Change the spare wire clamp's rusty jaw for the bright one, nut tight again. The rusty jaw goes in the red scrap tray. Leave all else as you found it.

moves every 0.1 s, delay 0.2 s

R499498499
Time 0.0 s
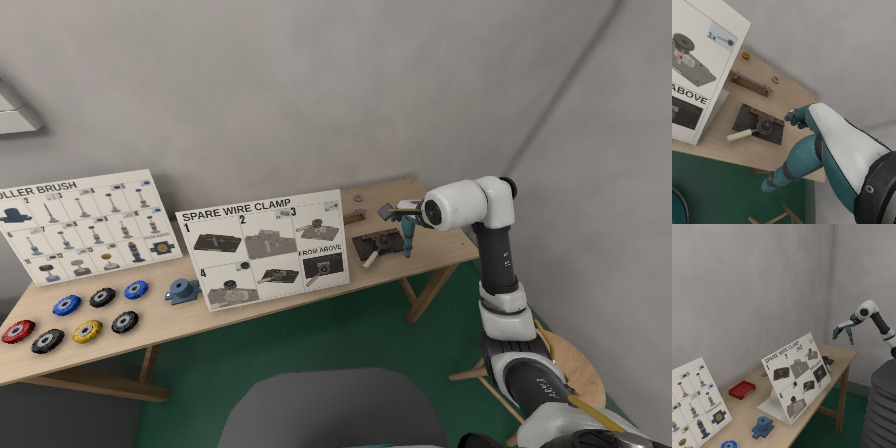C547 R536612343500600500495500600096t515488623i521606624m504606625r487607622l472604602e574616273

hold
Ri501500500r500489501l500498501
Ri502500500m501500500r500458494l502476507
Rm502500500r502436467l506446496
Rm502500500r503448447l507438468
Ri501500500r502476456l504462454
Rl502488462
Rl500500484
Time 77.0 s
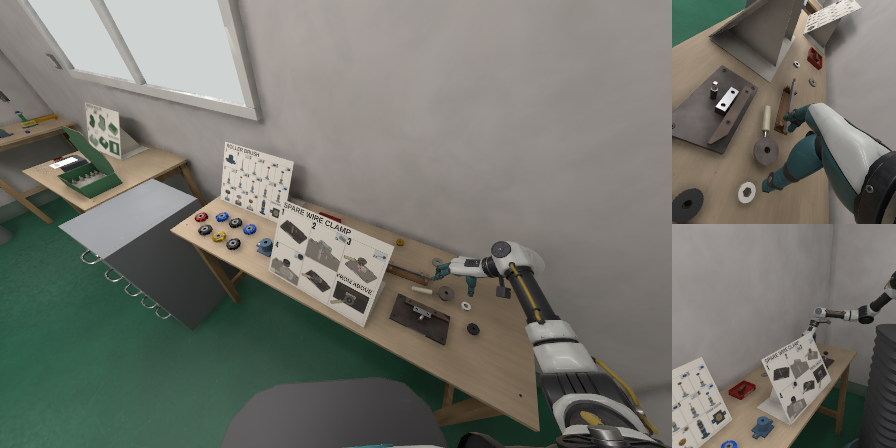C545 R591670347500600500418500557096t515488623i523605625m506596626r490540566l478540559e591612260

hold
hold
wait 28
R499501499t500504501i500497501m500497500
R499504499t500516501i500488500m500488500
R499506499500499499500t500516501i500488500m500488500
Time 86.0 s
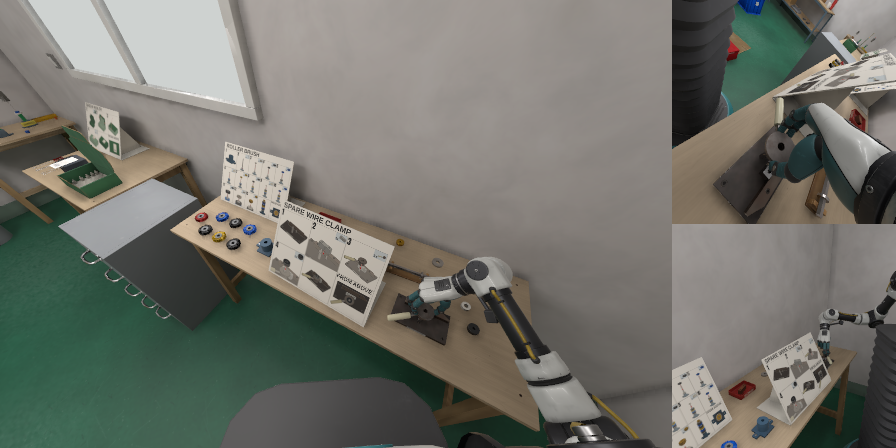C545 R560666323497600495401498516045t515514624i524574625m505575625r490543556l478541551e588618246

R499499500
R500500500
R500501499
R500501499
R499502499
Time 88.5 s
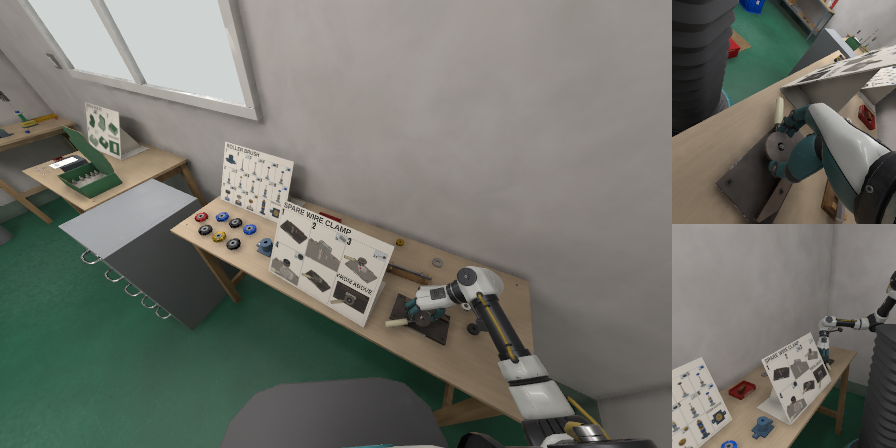C545 R561678323497600495401497516045t515514624i524574625m505575625r490543556l478541551e582623247

R499503499
hold
R499500500
hold
hold
R499498500
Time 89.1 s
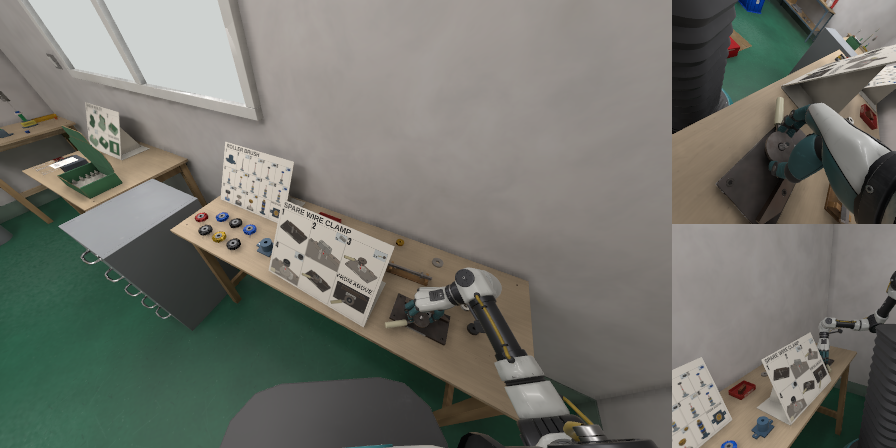C545 R561681323496600495401497516045t514514624i524574625m505575625r490543556l478541551e580624247

hold
hold
hold
R499498500
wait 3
Rt502528494i498485497
R499500500t501514499i499493499m501493499
Rt500499500i500501500m500501500
Rt500498500i500502500m500502500
R500499499t500496500i500504500m499505500
R499492499t500491500i500512500m500512500r500499502l500499501
R500482500t500489500i500515500m500514500r500499504l501497503
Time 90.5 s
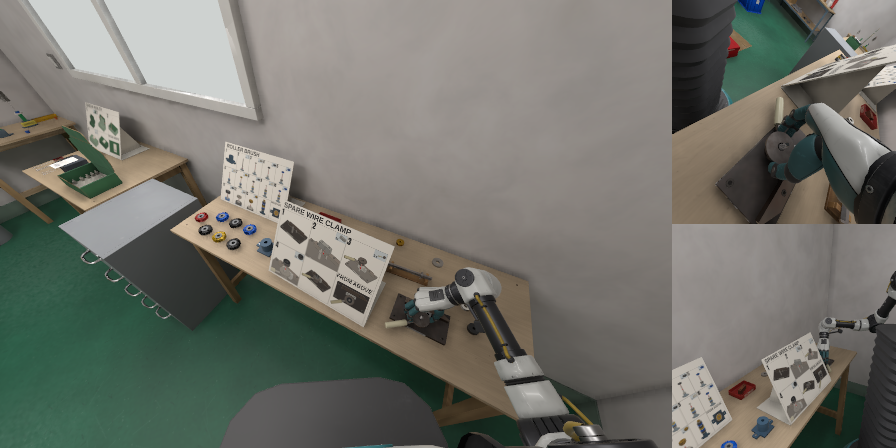C545 R561681323496600495401497516050t514511624i524576625m506577625r490543556l478541551e580624247

R502474499500499500500t500494500i500511500m501510500r500497505l500498505
R508472498500498499500r500499506
R520478497501496499500l500500502
R532486496501493500500t501501500r500500504l501500502
R543496494501491500500
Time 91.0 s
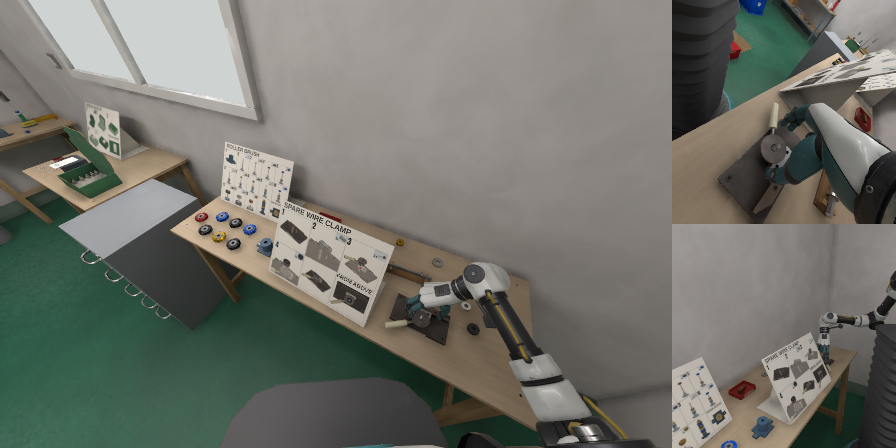C545 R563671323497600495401498514073t514502624i524590625m506590625r491540562l478539556e586620246

R549500494502489499500l500500502
R552502493502489499500r500500501l500500502
R551502493502489499500
R548502493502490499500
R544501494502490499500l500500501
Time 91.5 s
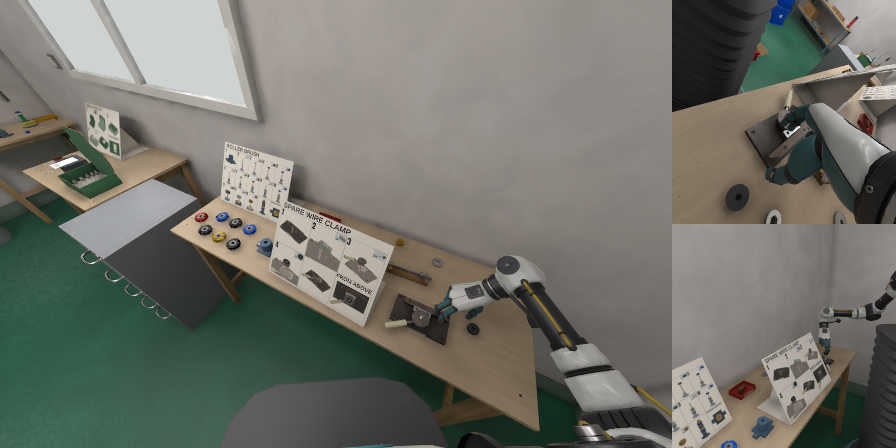C545 R585670320498600498400498498073t515503624i524590625m506590625r491540565l479539559e597609248

R533500495501492499500
R522500497500495499500
R510500498
R503499499500499499500
hold
